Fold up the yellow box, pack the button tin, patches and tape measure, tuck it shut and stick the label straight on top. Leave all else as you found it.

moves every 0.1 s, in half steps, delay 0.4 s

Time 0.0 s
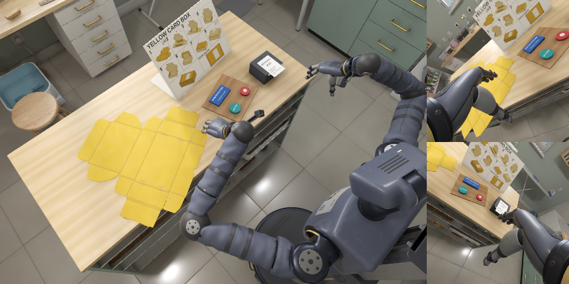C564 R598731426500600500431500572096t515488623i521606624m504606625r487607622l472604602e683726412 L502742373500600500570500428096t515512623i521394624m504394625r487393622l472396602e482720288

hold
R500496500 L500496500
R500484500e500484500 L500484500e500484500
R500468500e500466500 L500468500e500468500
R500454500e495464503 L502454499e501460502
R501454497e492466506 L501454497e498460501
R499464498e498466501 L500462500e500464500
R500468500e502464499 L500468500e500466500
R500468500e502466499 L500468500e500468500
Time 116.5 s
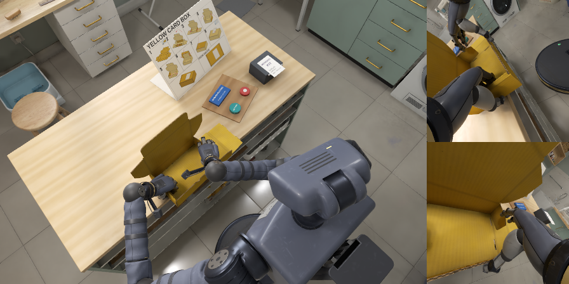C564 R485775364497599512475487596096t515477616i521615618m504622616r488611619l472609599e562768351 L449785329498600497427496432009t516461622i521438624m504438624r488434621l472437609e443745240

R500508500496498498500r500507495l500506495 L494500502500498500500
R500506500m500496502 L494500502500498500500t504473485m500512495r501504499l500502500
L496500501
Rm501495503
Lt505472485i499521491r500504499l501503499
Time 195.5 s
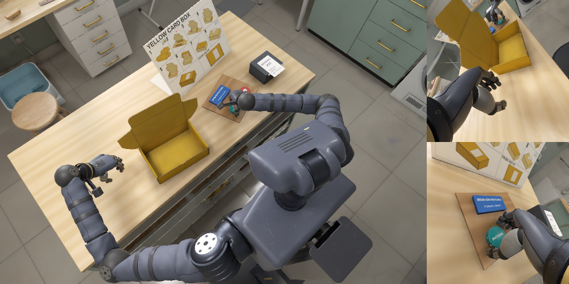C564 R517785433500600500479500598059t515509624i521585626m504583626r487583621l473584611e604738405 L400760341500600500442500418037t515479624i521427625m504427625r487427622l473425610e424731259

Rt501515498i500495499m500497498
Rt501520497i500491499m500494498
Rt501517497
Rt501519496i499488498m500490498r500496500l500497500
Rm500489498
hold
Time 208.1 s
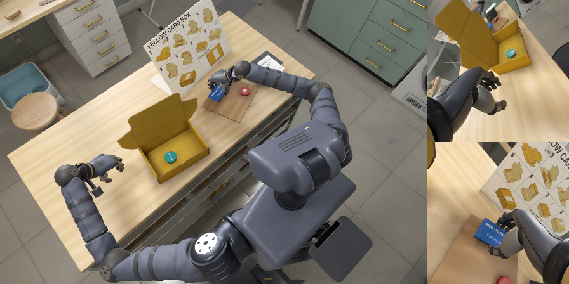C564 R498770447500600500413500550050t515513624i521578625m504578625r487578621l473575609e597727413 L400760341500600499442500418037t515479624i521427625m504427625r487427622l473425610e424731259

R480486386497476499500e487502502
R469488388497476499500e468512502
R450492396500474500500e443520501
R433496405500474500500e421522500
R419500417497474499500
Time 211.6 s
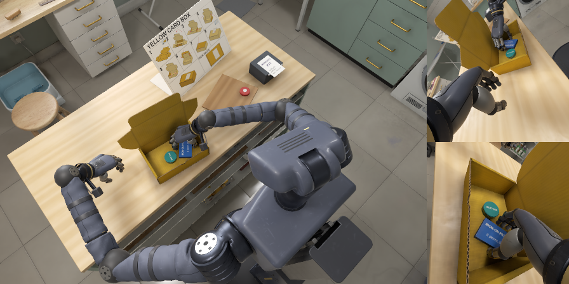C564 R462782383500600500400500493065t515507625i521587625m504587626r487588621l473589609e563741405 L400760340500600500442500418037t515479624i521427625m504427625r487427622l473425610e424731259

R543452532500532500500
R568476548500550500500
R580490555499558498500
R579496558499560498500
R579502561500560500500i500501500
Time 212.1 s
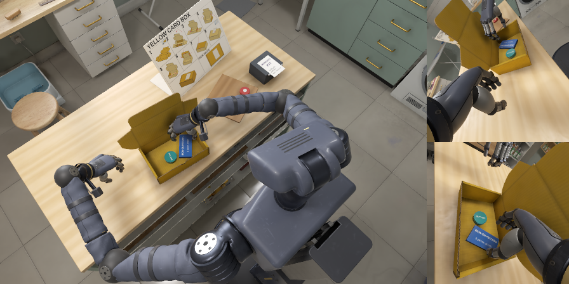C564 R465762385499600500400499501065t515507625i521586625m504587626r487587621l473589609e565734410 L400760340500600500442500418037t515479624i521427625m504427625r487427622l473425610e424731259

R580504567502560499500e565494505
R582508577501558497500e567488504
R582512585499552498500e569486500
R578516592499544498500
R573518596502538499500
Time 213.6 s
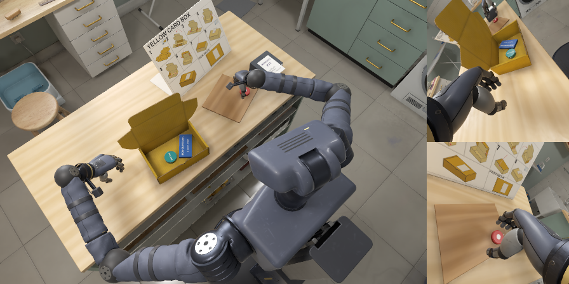C564 R526770453500600500474500596065t515507625i521587625m504587626r488587621l473589609e612725409 L400760340500600500442500418037t515479624i521427625m504427625r487427622l473425610e424731259

hold
hold
R500524500
R498546501
R498548501
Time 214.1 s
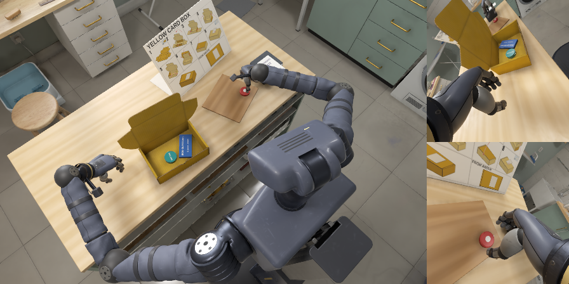C564 R529771458500600500479500598065t515507625i521587625m504587626r488587621l473589609e613725409 L400760340500600500442500418037t515479624i521427625m504427625r487427622l473425610e424731259

R501538502
R502534499
R500528500
R500516500
hold
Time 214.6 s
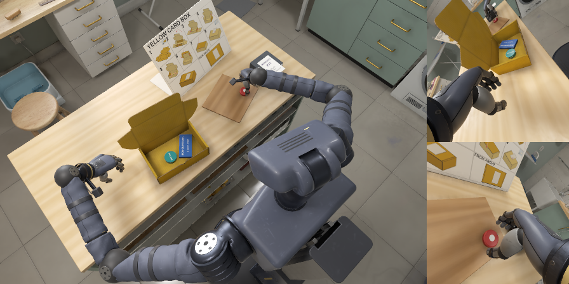C564 R529780458500600500479500598065t515507625i521587625m504587626r488587621l473589609e612728408 L400760341500600500442500418037t515479624i521427625m504427625r487427622l473425610e424731259

R500500500
Rt500504500i500496500m500496500r500496500l500495500
Rt500511500i500488500m500488500r500488500l500487500
Rt500511500i500488500m500488500r500488500l499488500
Rt500511500i500488500m500487500r500488500l499489500
Rt500501500i500495500m500499500r500495500l500494500
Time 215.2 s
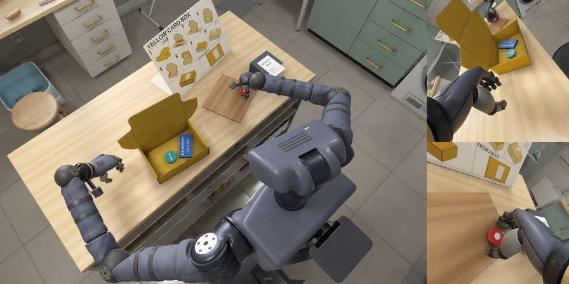C564 R529785458500600500479500598065t515507625i521587625m504586626r488587621l473589609e612730407 L400760340500600500442500418037t515479624i521427625m504427625r487427622l473425610e424731259

Rt500506499i500498499m501499499r500497500l500497500
Rt500515497i500495498m501497498
Rt501521496i499491498m500494498
Rt501519496
Rt501519496i499487498m500491498r500497500l500498500
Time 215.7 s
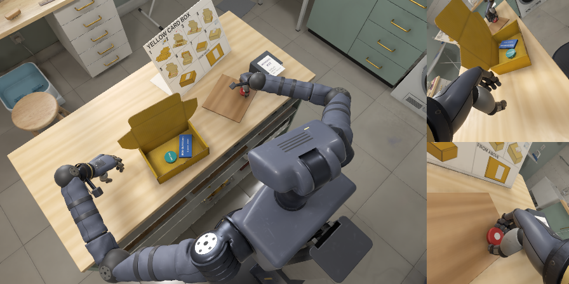C564 R529785458500600500479500598045t515514625i521574626m504575626r488571622l472572609e612730407 L400760340500600500442500418037t515479624i521427625m504427625r487427622l473425610e424731259

R500500500
Ri500487498
hold
hold
hold
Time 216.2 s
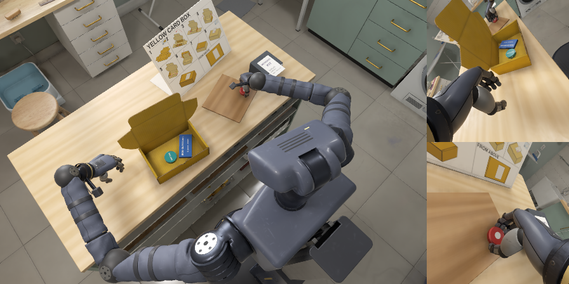C564 R529785458500600500479500598043t515518624i521575625m503576626r488569622l472571609e612730407 L400760340500600500442500418037t515479624i521427625m504427625r487427622l473425610e424731259

R500502500
R500500500
R500488500
R500476500
R500470500
R502472499
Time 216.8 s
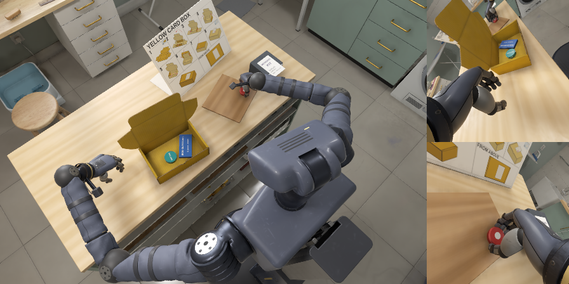C564 R529785458500600500479500598042t515517624i521574625m503575626r488567621l472570609e611730407 L400760340500600500442500418037t515479624i521427625m504427625r487427622l473425610e424731259

R502482499
hold
hold
hold
R490452485
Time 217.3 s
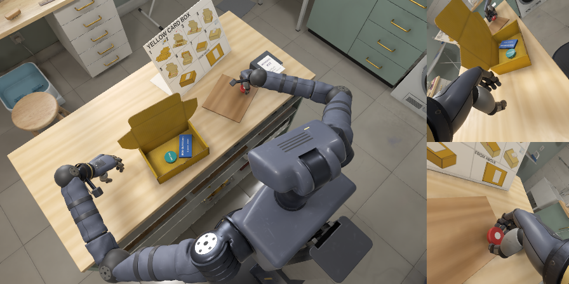C564 R530779458500600500479500598042t515517624i521574625m503575626r488567621l472570609e612728408 L400760340500600500442500418037t515479624i521427625m504427625r487427622l473425610e424731259

R477412465500498500500
R457428435500492500500e478490514
R438464407500488500500e462510511
R430482395500488500500e448524508
R429486396499488498500e435530507
R430488395499488498500e426532504
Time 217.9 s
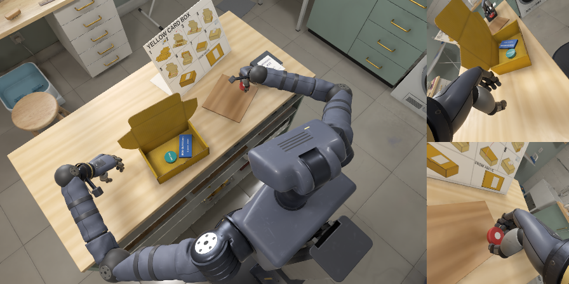C564 R526767453500600500478500597042t515517624i521574625m503575626r488567621l472570609e610726410 L400760341500600500442500418037t515479624i521427625m504427625r487427622l473425610e424731259

R429488396500490500500e418530499
R425488398498490501500
R422490403498488501500
R413494409499488498500
R406496416499490498500e386514480
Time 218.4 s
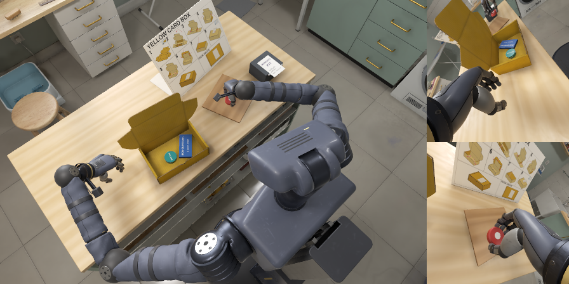C564 R507763424500600500467500594042t515517624i521574625m503575626r488567621l472570609e592734411 L400760341500600500442500418037t515479624i521427625m504427625r487427622l473425610e424731259

R402500424500490500500e389506473
R399500428500490500500e391502466
R398500429498490501500e395496461
R395502428499490503500e401470470
R394502431501490502500e401446474
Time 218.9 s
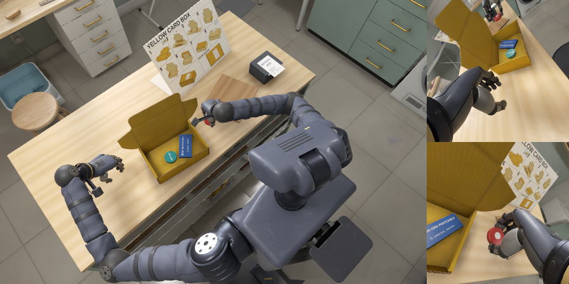C564 R483761399500600500457500590042t515517624i521574625m503575626r488567621l472570609e561739406 L400760341500600500442500418037t515479624i521427625m504427625r487427622l473425610e424731259

R395500433500490500500e404454460
R395502433498490501500e411470441
R400508432499490503500e419460443
R421528446499492503500e438458457
R448552465e461472470
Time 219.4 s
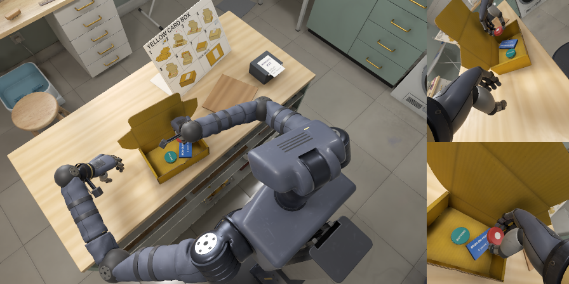C564 R454761379501600500449500586042t515517624i521574625m503575626r488567621l472570609e533730395 L400760340500600500442500418037t515479624i521427625m504427625r487427622l473425610e424731259

R474568486499498503500e482492483
R492574498e499514491
R502568503t502520496
R503556501
R501542502
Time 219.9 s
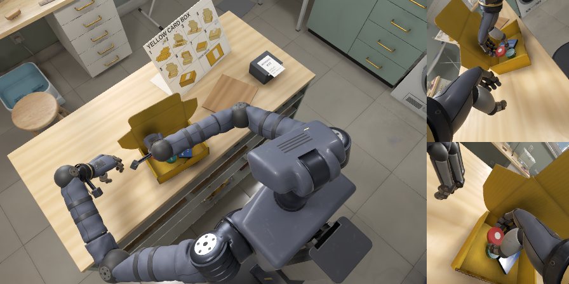C564 R433769365500600500443500582042t515517624i521574625m503575626r488567621l472570609e518723384 L400760340500600500442500418037t515479624i521427625m504427625r487427622l473425610e424731259

R502534499500500500500t501515498i499491499m501494499
R502518499t500505500i500497500m500498500
Rt500499500i500501500m500501500r500501500l500501500
Rt500498500i500502500m500502500r500503500l500503500
Rt500497500i500503500m500503500r500504500l500504500
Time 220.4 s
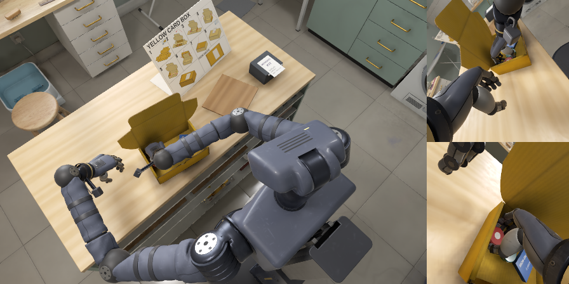C564 R433785365500600500443500582042t516517624i521574625m504575626r488567621l472570609e519729381 L400760340500600500442500418037t515479624i521427625m504427625r487427622l473425610e424731259

Rt500496500i500504500m500504500r500505500l500505500
Rt500494500i500508500m500507500r500513500l500513500
R500500500r500513500l501510500
Rt499498500
Rl500503500
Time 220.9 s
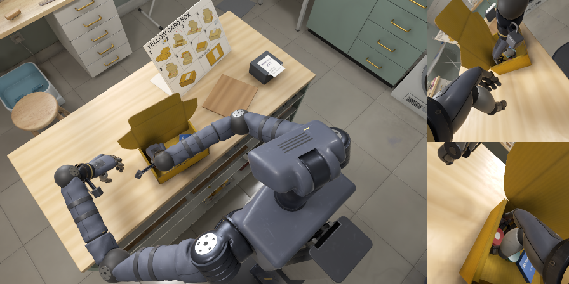C564 R433786365500600500443500582049t516514625i521577626m504578626r488571622l472574609e519729381 L400760340500600500442500418037t515479624i521427625m504427625r487427622l473425610e424731259

hold
hold
hold
R500468500 L494492499511486495500
R500438500 L489486498522472490500
R500426500e494462516 L486484497526466488500
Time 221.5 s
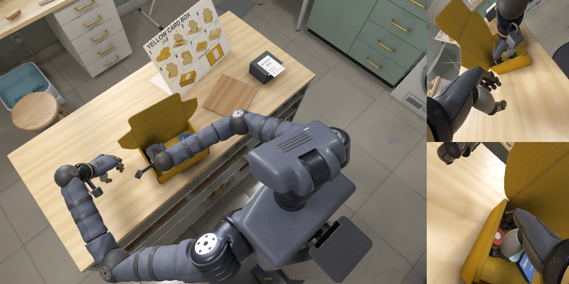C564 R433786365500600500443500582061t515509625i521585626m504585626r488585622l473587609e519729381 L400760340500600500442500418037t515479624i521427625m504427625r487427622l473425610e424731259

R503428501e494462516 L489484498523468487500
R507428503500496500500e498458523 L494490499514480493500
R513434506499488498500e507458532 L498498501
R536458515499470498500e538474557
R561486524500452500500 L501500502
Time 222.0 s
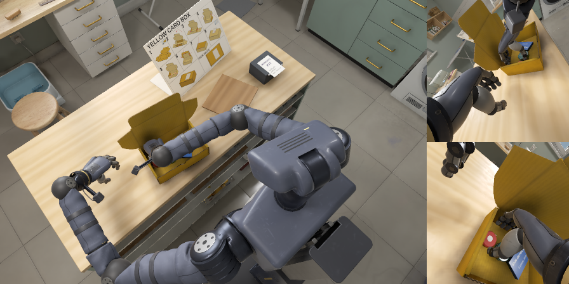C564 R433772365499600500443499582061t515509625i521585626m504585626r488585622l473587609e518722385 L397757341507598518463519409037t515479624i521427625m504427625r487427622l473425610e427734250

R574498528500442500500
R575500527500440500500
R574502525499440498500
R571502525499440498500e599484559
R571502525499440498500
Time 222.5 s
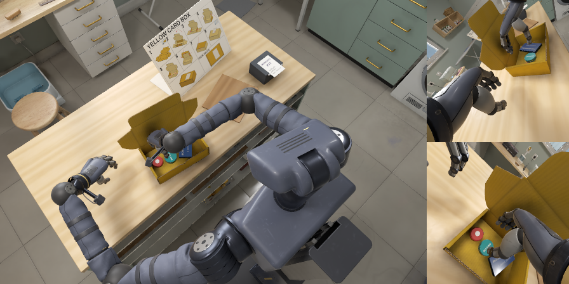C564 R444762369500600500419499559061t515509625i521585626m504585626r488585622l473587609e532717401 L397756341507598520466521408037t515479624i521427625m504427625r487427622l473425610e427734249

R573502526498442501500
R574502528498442501500
R574502528499440498500
R573500526499440498500
R566500524498444501500
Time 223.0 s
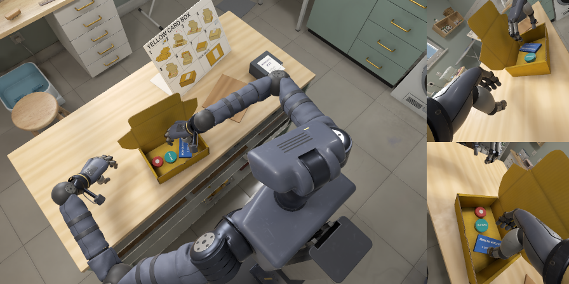C564 R464762376500600500400500506061t515509625i521585626m504585626r488585622l473587609e559713416 L397756341507598520466521408037t515479624i521427625m504427625r487427622l473425610e427734249

R540500514498466501500
R513500506499488498500
hold
hold
hold
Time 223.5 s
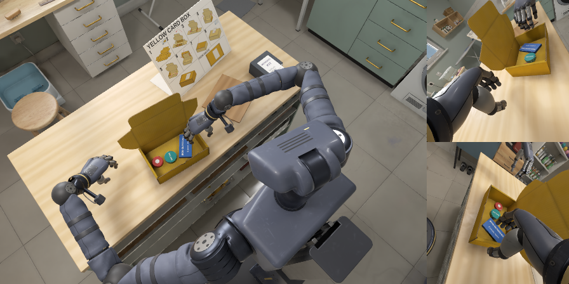C564 R482762382499600500409499459061t515509625i521585626m504585626r488585622l473587609e578709420 L397756341507598520466521408037t515479624i521427625m504427625r487427622l473425610e427734249

hold
Lt505498501i500496500m500499500
Lt529484498i501481500m500488502r500495501l500499500
Lt548464485i503459493m500468503r499475501l497490498
Lt545446468i505443477m501436488r497455494l492475493
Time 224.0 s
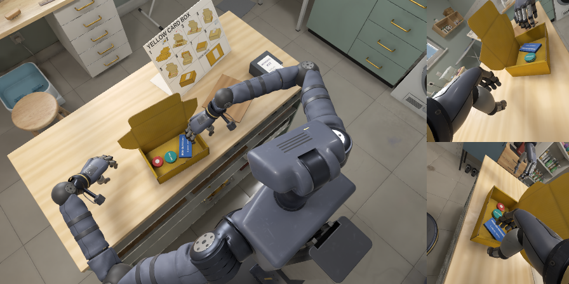C564 R482762382500600500409500458061t515509625i521585626m504585626r488585622l473587609e578709420 L397756341507598520466521408037t515479624i521427625m504427625r487427622l473425610e427734249

Lt518440457i504454474m501438477r496444480l490463484
Lt492452464i502478484m501460477r497458477l491466480
Lt486474480i501491492m500485487r498478483
Lt495492494i500498498m500497497l499493492
Lt497503506i501507506m500521514r500508507l500500499
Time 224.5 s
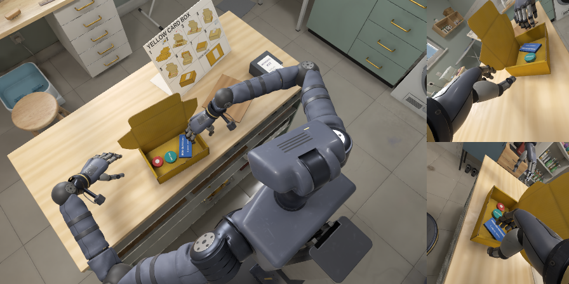C564 R482762383500600500409500458061t515509625i521585626m504585626r488585622l473587609e578709420 L397756341507598520466521408044t572424594i526366606m504363617r484379616l465398602e427734249

Lt492511514i502517514m500579517r503554522l502521514
Lt482517517i503521516m501605478r507596497l511565511
R500500500 Lt474517513i501522514m501577442r507587453l516579477
Lt478507503i500514508m501528447r510543442l511554453
Lt486506500r501507464l507516463
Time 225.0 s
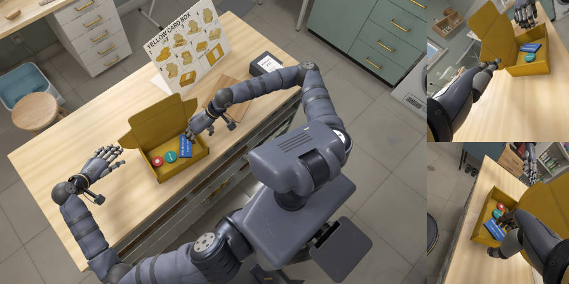C564 R482762383500600500409500458061t515509625i521585626m504585626r488585622l473587609e578709420 L397756341507598520466521408014t558404583i528367607m504384624r483377614l461385593e427734249

Lt496506496i500503501m500499493r499500491l503500486
Lt501509499r499500495l502499495
Rt505502500i500503500 Ll501499496
Rt531519499i501518497m500511501r499505500l500501500 Lt499503500r500500498l500500498
Rt551542486i503537488m500534498r499515500l497507498 Ll500500499
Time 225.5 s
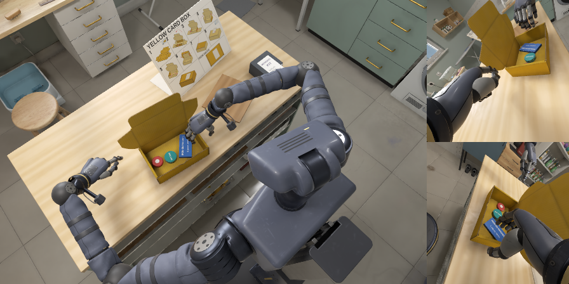C564 R482762383500600500409500458061t515509625i521585626m504585626r488585622l473587609e578709420 L397756341507598520466521408000t533417594i529389621m505460565r490463561l477463559e427734249

Rt547563468i504545479m501552488r497535494l493517493
Rt516569456i504532481m501550478r496550479l490529482 Lr500499500
Rt488555462i502516488m501532479r496539478l491526480
Rt484529479i501509491l495516485
Rt491510494i501504496m500503497
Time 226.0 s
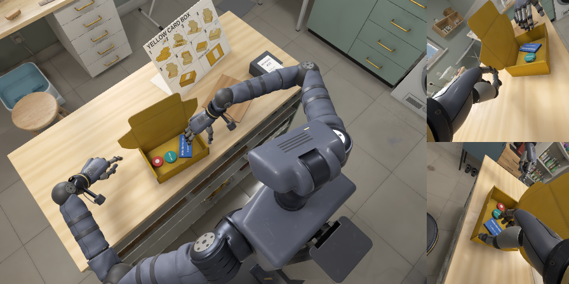C564 R482762382500600500409500458057t568549611i524622614m504621624r486604621l469595607e578709420 L397756341507598520466521408000t533422594i529390621m505460564r490463559l478463555e427734249

Rt498495507i501495505m500474518r500492507l499500500
Rt493488515i502486512m500419518r503449522l502481514
Rt483483517i502474519m501395477r506405499l510436513
Rt474484511i502480513m501426440r507413455l517420478
Rt478491505r507453443l513445454
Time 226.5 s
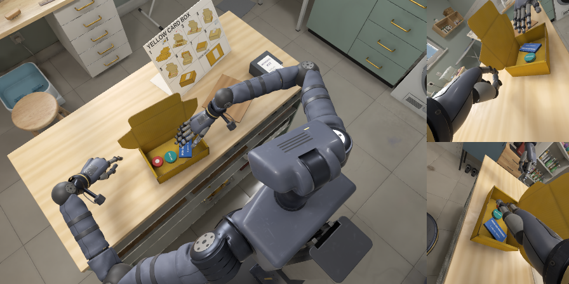C564 R482762383500600500409500458026t560601577i527639601m505645610r483640602l461621587e578709420 L397756341507598520466521408000t533422594i529390621m505460564r490462559l478463555e427734249

Ri500496502
Ri499496502m500500494r499500489l502499486
Rm500500498r500501494l501501495
R484510487500502500500t500497499l500500496 L489504517502496499500
R451528463500506500500t500498500i500499500l500500498 L467512548505492497500
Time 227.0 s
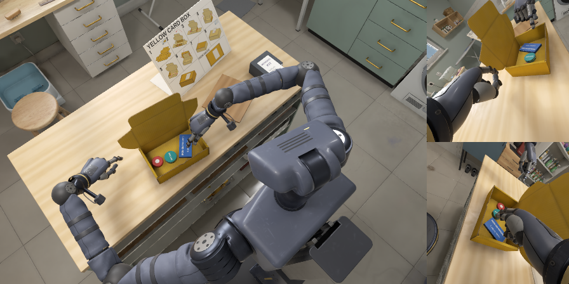C564 R482762383500600500409500458000t531586596i529614620m506540566r490536565l478537561e578709420 L397756341507598520466521408000t533422594i529390621m505460564r490462559l478463555e427734249

R442556457500506500500l500500499e431528486 L462518566508490497500
R461584473 L478520565506490498500
R486588490 L505514554503492501500
R502574496 L531504539
R504554499 L533500521501498502500
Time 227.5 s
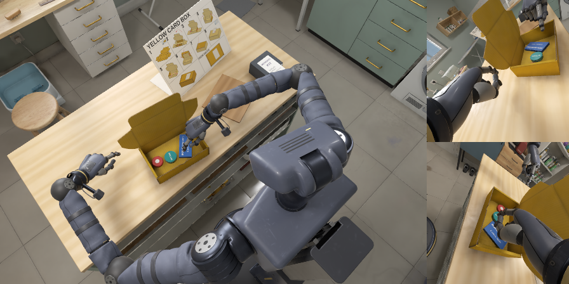C564 R474769376500600500408500461000t533579594i528610621m506540564r490537559l478537555e568713419 L392759350508597523471525408000t533422594i529390621m505460564r490462559l478463555e426736258

R502538499 L517502508
R499530498
R497528499
R500520500
R506520501
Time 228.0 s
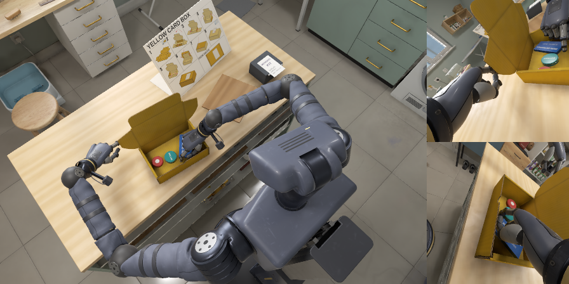C564 R472787375500600500408500461000t533579594i528610621m506540564r490537559l478538555e566722415 L396761359506597525474526407000t533422594i529390621m505460564r490462559l478463555e428738263

hold
hold
hold
Ri500497502
hold
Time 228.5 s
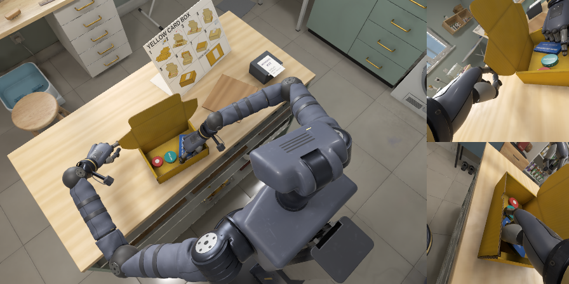C564 R472789375497600498408497461000t533579594i529612620m506540564r490537559l478538555e567724415 L396761359506597525474526407000t533422594i529390621m505460564r490462559l478463555e428738263

Ri500496502 L493502500
hold
Ri500496502
Ri500495502
Ri500496502
L501502497
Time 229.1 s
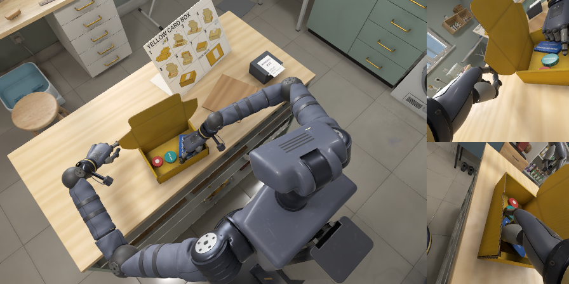C564 R472789375496600498408496461000t533579594i529611621m506540564r490537559l478538555e567724415 L396761359506597525474526407000t533422594i529390621m505460564r490462559l478463555e428738263

L517502479502500499500
Ri500495501 L537504461e510506438
L547506455504500499500
L553510460508500497500i501500500
Ri499496502 L559512480514498496500
L563512501522496493500
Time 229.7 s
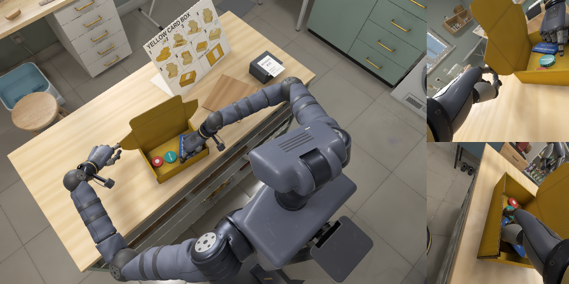C564 R472789375496600498408496461000t533579594i529611621m506540564r490537559l478538555e567724415 L400761354506596526475527407000t533422594i528390621m505460564r490462559l478463555e429739256

L560512522527492494500
L553512540527486494500i504497499
L541510552527482494500
L531512558527482497500i504496499
L517514566521482498500i503496498
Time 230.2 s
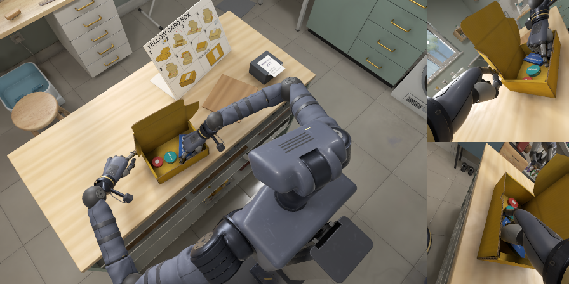C564 R472789375496600498408496461000t533579594i529611621m506540564r490537559l478538555e567724415 L416763351508591541480542411000t533422594i526393622m505460564r490462559l478463555e438746242

L505514566516482499500i502496498
Ri499495501 L498508544
L497504517503496501500i500496499
Ri500493502
Ri501493502 Li499498499
